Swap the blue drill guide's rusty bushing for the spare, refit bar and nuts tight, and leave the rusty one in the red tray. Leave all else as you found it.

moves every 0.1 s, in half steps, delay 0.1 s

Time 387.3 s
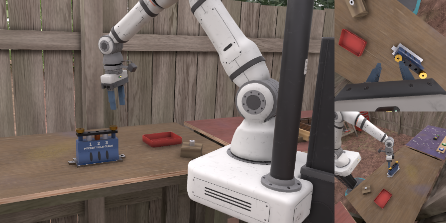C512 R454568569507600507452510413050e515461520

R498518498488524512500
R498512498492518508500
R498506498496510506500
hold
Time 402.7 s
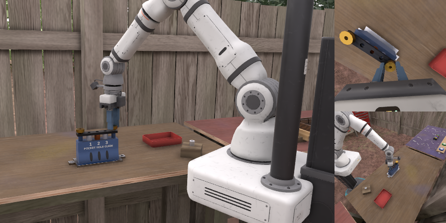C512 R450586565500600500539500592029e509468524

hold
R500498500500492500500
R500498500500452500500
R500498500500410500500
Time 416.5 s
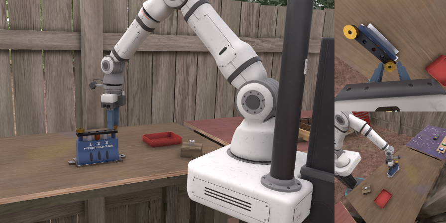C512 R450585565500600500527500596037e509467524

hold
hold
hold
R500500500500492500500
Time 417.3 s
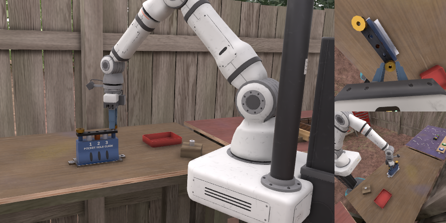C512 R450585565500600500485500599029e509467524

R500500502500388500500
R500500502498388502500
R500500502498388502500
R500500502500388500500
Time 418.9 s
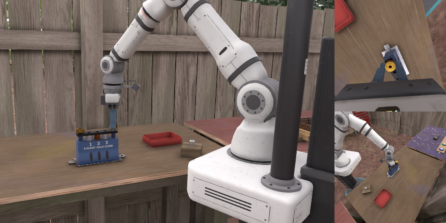C512 R450585565501600500529499404028e509467524

R500498502500388502500
R500498502500388502500
R500498502500388502500
R500498502500388500500
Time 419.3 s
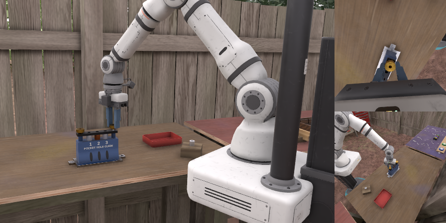C512 R450585565500600500589500455028e509467524

R500498500500388500500
R500498500500388502500
R500496500498388502500
R500496500498396500500
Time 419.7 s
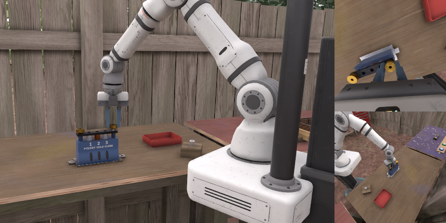C512 R450585565500600500594500535027e509467524

R500498500500434500500
R500498498
R500496498500496500500
hold
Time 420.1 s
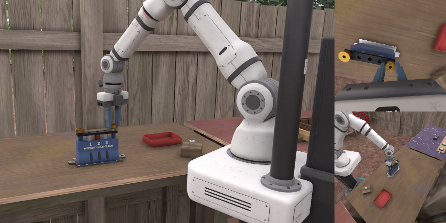C512 R450584565500600500573500569027e509467524

hold
hold
R502488502500504500500
R504474504500510500500
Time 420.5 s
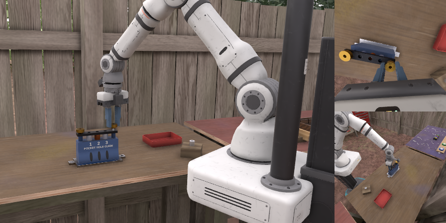C512 R450583565500600500573500568027e510467524

R512466512500520500500
R524470522500530500500
R532482530500536500500
R536496536500538500500
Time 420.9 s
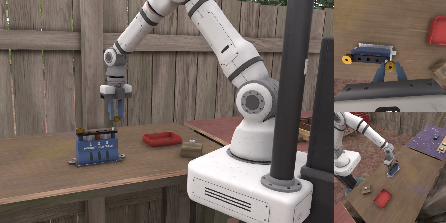C512 R454578569500600500585500552027e514464524

R536506536500538500500
R536514536500536498500
R536524534502536498500
R532530532502538500500
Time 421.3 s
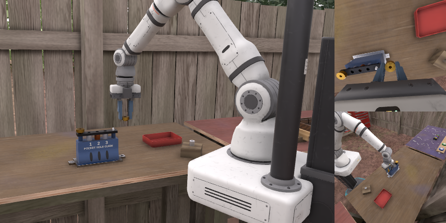C512 R462580577500600500596500527027e517464529

R530536528500538500500
R528538526500538500500
R524542522500538500500
R520544518500536500500
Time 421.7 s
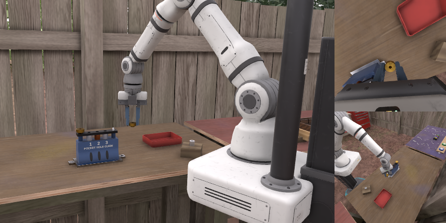C512 R468589583500600499600500499027e517468534

R518546516502536498500
R516550514502538498500
R512552512500538500500
R510552508500536500500
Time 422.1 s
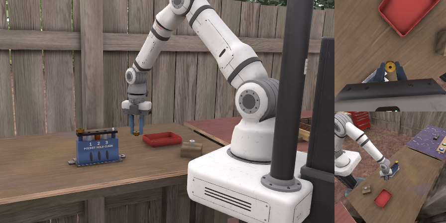C512 R471600586501600500596499471027e515473539

R506552506500536500500
R504550504502536500500
R504542502500530500500
R502534502500522500500
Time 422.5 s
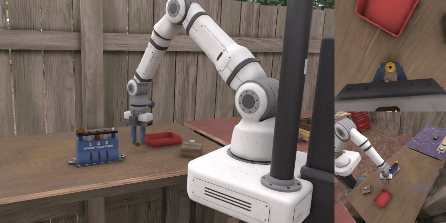C512 R472610587501600500586499448027e512479544

R500526500
R500520500500504500519
R500510500
hold
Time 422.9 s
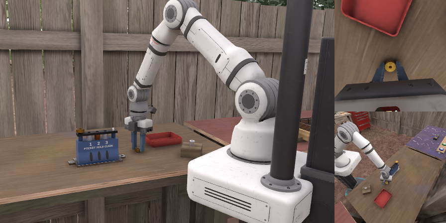C512 R472615587500600500583499444039e510482546

hold
hold
hold
R500482498
R500462498
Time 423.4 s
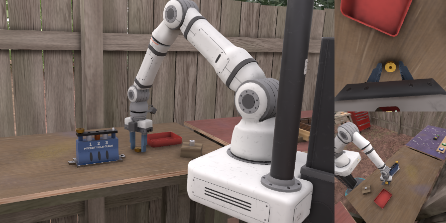C512 R472614587501600499583499444046e511482545

R496438496500508500500
R488420492500516500500
R474408482500522500500
R460406472500524500500
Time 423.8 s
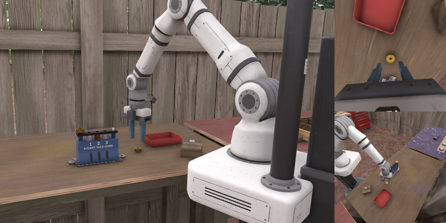C512 R470598585500600500577500436046e514472538

R444414462500524500500
R434424454500524500500
R426436448500524500500
R422446444500524500500
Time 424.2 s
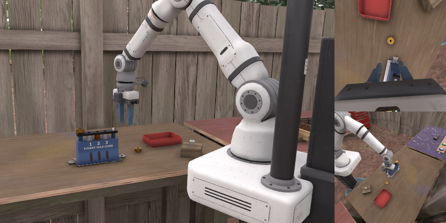C512 R456581576500600500564500423046e513466528

R418458442500524500500
R414466440500524500500
R412476436500524500500
R412486436498524500500
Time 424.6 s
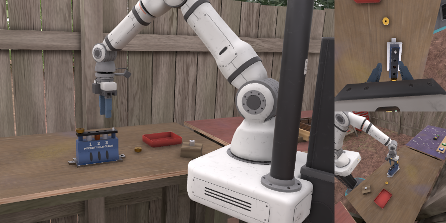C512 R438573563500600500549500413046e506468521

R418500442498522500500
R430514452500518500500
R454522468500514500500
R476522482500510502500
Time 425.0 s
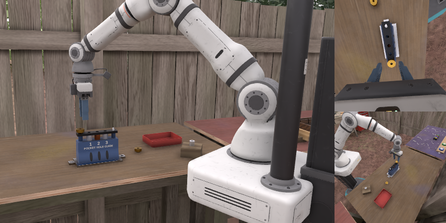C512 R423575552501600500536500407046e498474517

R494516494
hold
R500500500
hold
R500500500500500500496
R500504500500506500500
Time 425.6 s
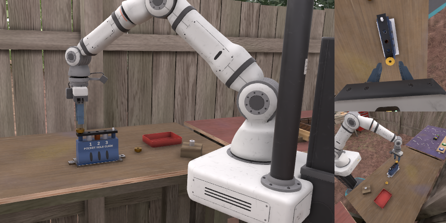C512 R422577552500600500535500406046e497475517

R500508500500514500500
R500514500500522500500
R500518500500528498500
R500520500500532498500
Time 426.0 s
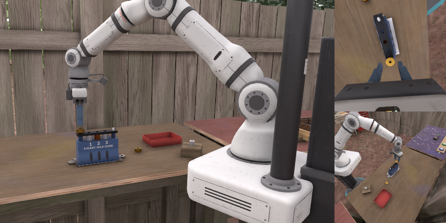C512 R422580552500600500523500403042e495476518

R498520500500530500500
R500516500500524502500
R500514500500518500500
R502514500500510500500
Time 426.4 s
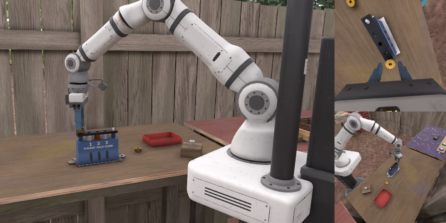C512 R422584552500600500503500400042e494478518

R500516500
hold
hold
hold
